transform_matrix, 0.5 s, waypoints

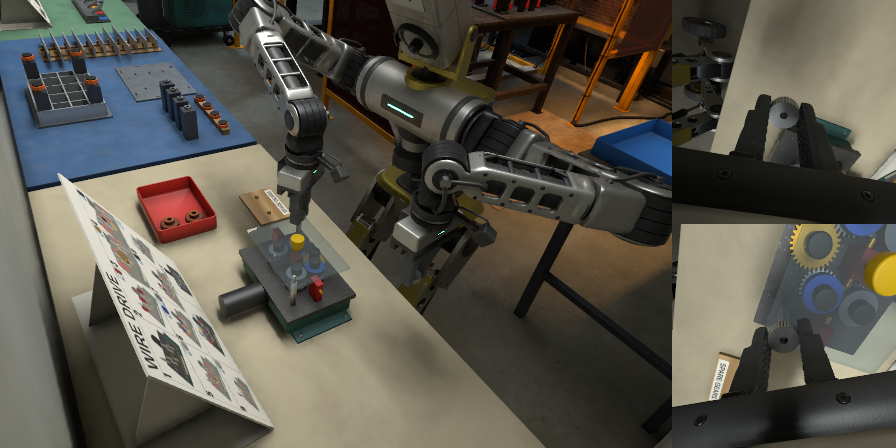R 384 13 946, 1 0 -100, 90 44 1, 25. L 354 285 982, 0 0 -100, 100 2 0, 25. Base. Camera 857 584 1517, -56 -55 -62, -75 65 10
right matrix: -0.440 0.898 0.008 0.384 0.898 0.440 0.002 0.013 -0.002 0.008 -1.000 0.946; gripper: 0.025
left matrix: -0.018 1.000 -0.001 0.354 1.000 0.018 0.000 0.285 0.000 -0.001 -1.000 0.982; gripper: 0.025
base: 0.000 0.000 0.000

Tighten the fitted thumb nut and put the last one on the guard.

right matrix: -0.504 0.863 0.008 0.383 0.863 0.505 0.001 0.013 -0.003 0.007 -1.000 0.946; gripper: 0.040
left gripper: 0.019
